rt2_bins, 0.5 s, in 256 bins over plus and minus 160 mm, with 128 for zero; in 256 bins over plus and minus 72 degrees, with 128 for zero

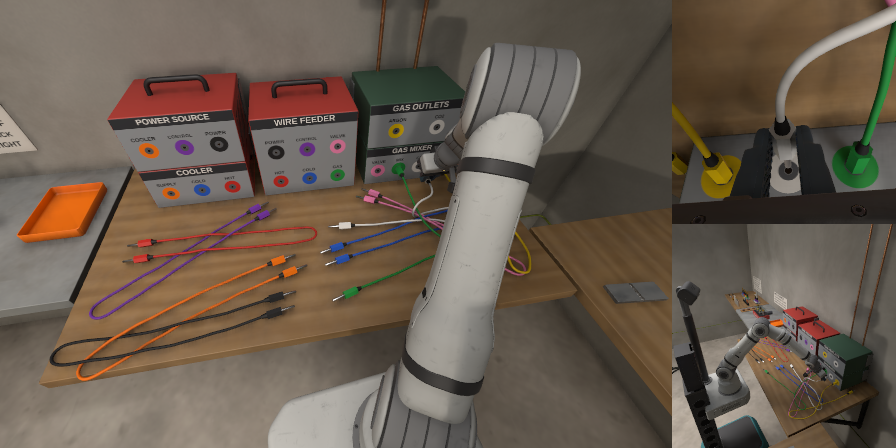R 631 -314 60, 51 -4 -86, 8 100 0, 18. Base. Head -15 47. Camera 1 130 624, 66 -17 -73, -25 -97 0

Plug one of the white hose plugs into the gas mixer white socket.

0 130 128 128 128 128 128 255 128 128 128 128 128
